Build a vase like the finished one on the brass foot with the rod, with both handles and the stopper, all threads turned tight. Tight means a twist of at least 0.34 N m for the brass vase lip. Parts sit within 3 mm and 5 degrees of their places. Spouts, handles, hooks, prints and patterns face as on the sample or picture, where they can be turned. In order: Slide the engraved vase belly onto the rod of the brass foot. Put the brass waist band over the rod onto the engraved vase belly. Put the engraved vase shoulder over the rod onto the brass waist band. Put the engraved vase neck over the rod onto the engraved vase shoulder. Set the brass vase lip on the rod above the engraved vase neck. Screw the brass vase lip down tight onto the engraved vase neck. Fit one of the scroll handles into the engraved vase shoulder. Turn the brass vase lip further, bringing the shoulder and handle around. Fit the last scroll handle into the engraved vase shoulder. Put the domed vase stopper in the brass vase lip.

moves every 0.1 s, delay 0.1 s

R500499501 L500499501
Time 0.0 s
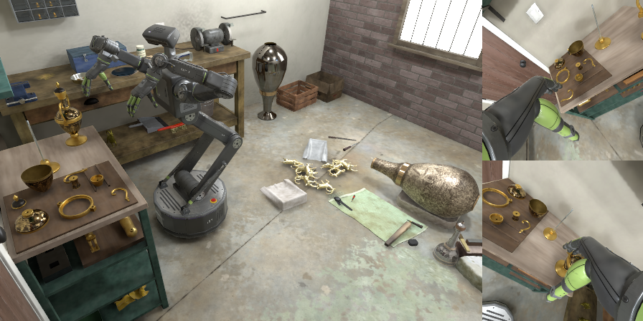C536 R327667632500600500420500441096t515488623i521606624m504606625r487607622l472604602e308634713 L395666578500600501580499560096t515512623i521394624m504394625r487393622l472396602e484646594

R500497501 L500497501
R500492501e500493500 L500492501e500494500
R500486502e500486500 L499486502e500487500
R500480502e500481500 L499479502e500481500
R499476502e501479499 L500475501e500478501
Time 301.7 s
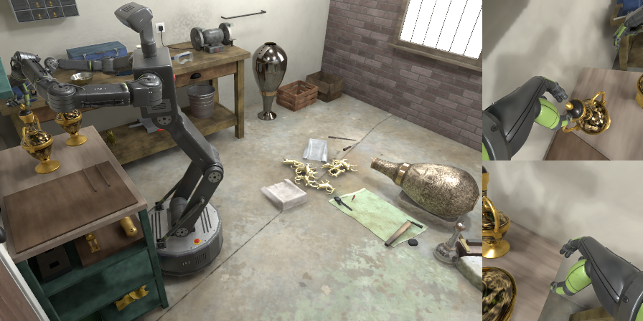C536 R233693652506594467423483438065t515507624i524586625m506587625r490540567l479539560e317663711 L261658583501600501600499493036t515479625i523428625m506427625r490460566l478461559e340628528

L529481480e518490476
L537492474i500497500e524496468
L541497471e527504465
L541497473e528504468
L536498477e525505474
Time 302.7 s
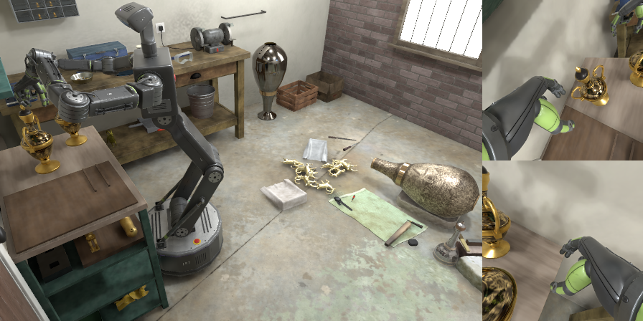C536 R233693652506594467423483438065t515507624i524586625m506587625r490540567l479539560e317663711 L288651565501600501600499494060t515491624i523416625m506416625r490460566l478461559e360626506

hold
hold
hold
hold
hold
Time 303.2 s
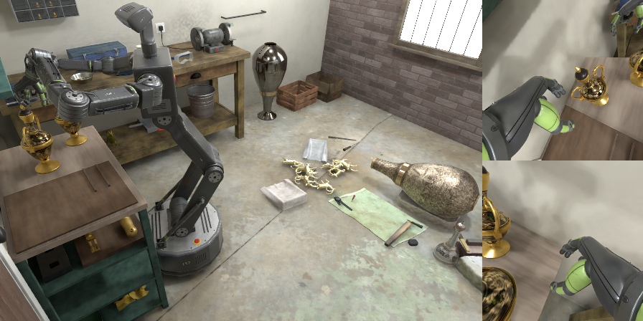C536 R233693652506594467423483438065t515507624i524586625m506587625r490540567l479539560e317663711 L288651565501600501600499494060t515491624i523416625m506416625r490460566l478461559e360626506

hold
hold
hold
hold
hold
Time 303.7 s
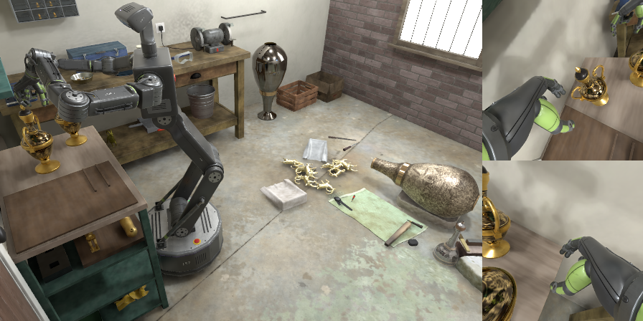C536 R233693652506594467423483438065t515507624i524586625m506587625r490540567l479539560e317663711 L288651565501600501600499494060t515491624i523416625m506416625r490460566l478461559e360626506

done
